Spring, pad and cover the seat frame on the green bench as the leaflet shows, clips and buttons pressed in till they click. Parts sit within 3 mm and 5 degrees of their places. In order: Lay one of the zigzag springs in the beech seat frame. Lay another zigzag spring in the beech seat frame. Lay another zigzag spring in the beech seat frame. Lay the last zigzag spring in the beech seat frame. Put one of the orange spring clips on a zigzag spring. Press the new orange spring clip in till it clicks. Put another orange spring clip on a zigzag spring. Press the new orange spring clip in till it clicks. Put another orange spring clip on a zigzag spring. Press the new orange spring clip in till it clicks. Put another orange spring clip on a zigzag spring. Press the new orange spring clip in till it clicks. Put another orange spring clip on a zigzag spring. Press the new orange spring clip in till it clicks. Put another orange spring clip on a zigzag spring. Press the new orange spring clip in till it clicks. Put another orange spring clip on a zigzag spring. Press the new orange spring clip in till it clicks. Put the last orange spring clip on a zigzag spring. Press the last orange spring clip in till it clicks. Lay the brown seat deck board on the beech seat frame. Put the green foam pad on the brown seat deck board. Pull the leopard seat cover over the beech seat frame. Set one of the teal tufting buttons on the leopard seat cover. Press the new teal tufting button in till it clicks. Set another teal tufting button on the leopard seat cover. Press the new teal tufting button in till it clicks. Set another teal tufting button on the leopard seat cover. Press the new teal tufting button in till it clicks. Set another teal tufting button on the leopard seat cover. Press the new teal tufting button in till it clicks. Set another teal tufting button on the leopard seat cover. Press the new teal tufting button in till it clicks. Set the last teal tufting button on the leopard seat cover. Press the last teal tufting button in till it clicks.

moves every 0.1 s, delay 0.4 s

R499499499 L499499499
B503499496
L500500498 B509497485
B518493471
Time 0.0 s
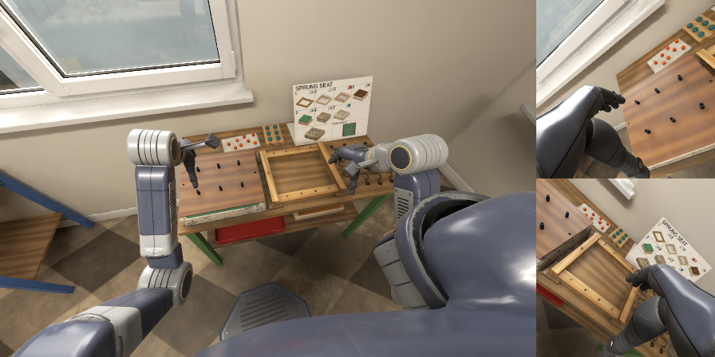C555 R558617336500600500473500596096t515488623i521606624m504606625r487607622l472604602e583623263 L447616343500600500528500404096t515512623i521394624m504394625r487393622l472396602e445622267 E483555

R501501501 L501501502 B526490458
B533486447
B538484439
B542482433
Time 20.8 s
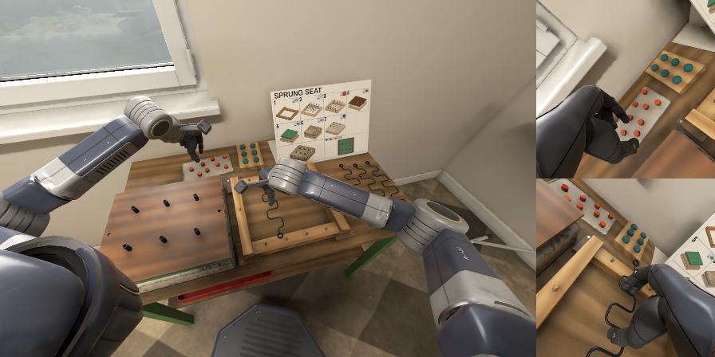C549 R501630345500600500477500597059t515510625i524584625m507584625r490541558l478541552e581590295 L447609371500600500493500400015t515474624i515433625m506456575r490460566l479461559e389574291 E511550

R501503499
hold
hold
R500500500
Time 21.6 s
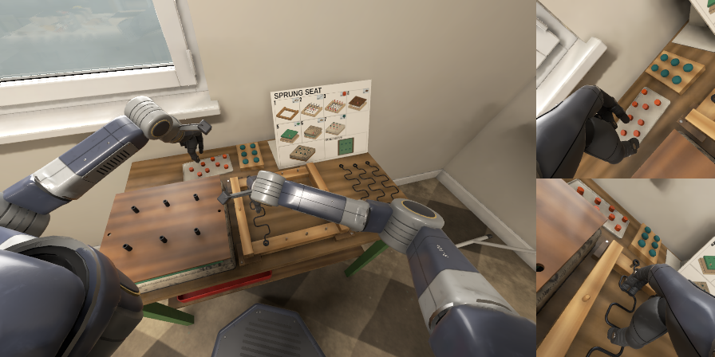C549 R493637344500600500477500597059t515510625i524584625m507584625r490541558l478541552e575592296 L447609371500600500493500400015t515474624i515433625m506456575r490460566l479461559e389574291 E511550

R501504499
R501504499
R501505499
R500504499
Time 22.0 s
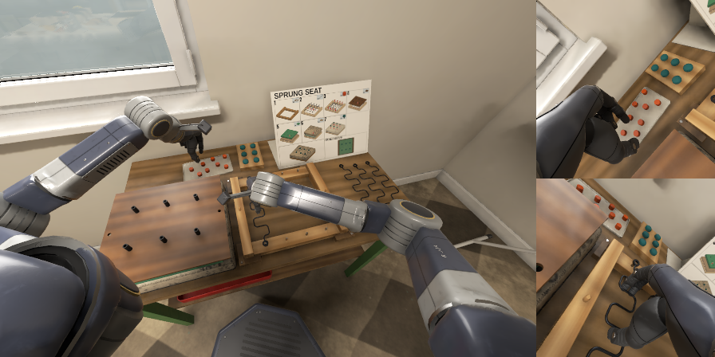C549 R493638344500600500478501597059t515510625i524584625m507584625r490541558l478541552e575593296 L447609371500600500493500400015t515474624i515433625m506456575r490460566l479461559e389574291 E511550

R500503499
hold
hold
hold
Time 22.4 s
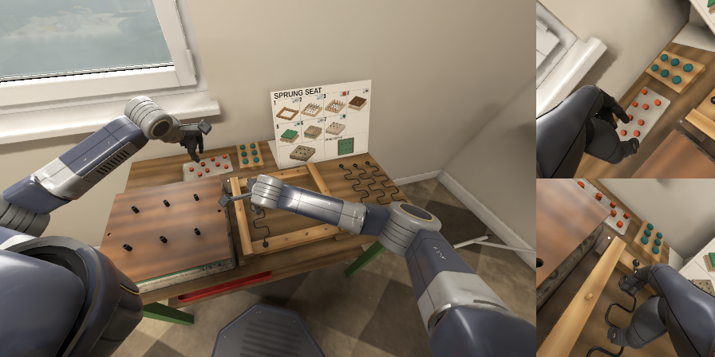C549 R493641344500600500478500597059t515510625i524584625m507584625r490541558l478541552e575594295 L447609371500600500493500400015t515474624i515433625m506456575r490460566l479461559e389574291 E511550

R501500499t500504500i500498500m500498500
Rt500499500i500499500m500499500
Rt500498500i500502500m500502500
R501498499t500497500i500503500m500503500
R501493499t500497500i500505500m500505500
R501486499t500495500i500505500m500505500r500500502l500500502
R501478499l501498503
R504474500t500498500r500499506l500499502e503486507
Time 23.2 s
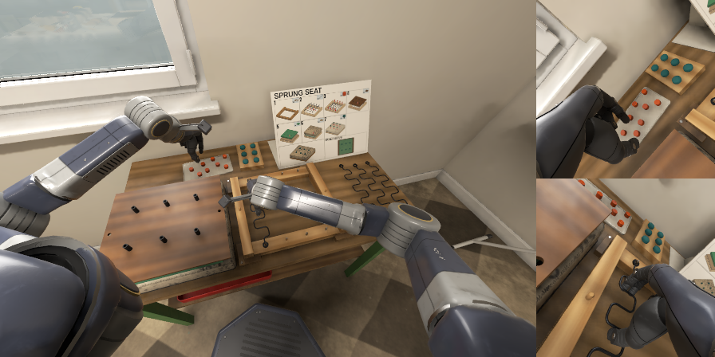C549 R493642344500600500478500597061t515508625i524584625m507584625r490541558l478541552e575595295 L447609371500600500493500400015t515474624i515433625m506456575r490460566l479461559e389574291 E511550

R521481504l501498503
R539489509r500499504l501498503
R549495511r500500502
R552499512r500500502l500500502e537500481
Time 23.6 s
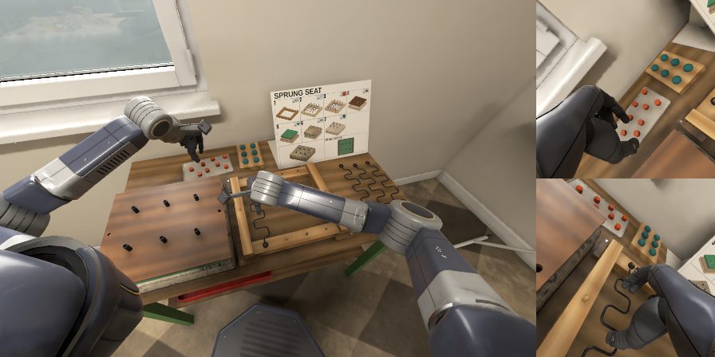C549 R493636344500600500478500597071t515504625i524590625m507590625r490541559l478541554e575593296 L447609371500600500493500400015t515474624i515433625m506456575r490460566l479461559e389574291 E511550

R552500512e536498480
R551499512e532499479
R551500512l500500501e529499478
R552500512e526498478
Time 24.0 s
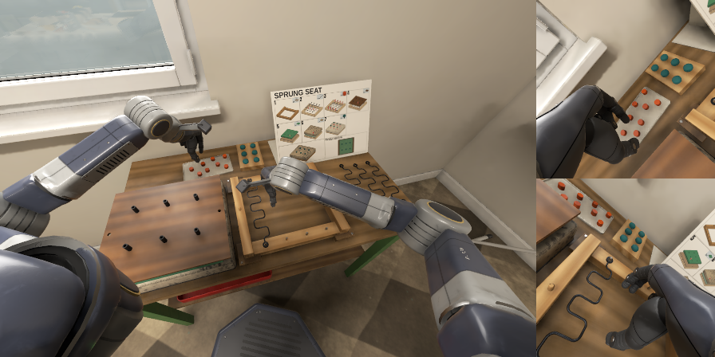C549 R508630347500600500478500597072t515503625i524590625m507590625r490540565l479538557e586591292 L447609371500600500493500400015t515474624i515433625m506456575r490460566l479461559e389574291 E511550

R552500512e523498478
R551499512e520497480
R551499512e518496482
R552499512e515496483
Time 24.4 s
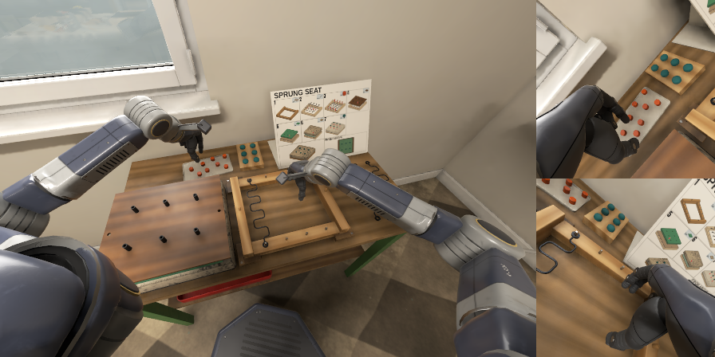C549 R531630353500600500477500597072t515503625i524590625m507590625r490540566l479539559e601590283 L447609371500600500493500400015t515474624i515433625m506456575r490460566l479461559e389574291 E511550

R552499512e512496485
R551500512e510496488
R550500512e508497491
R547501511e505497494
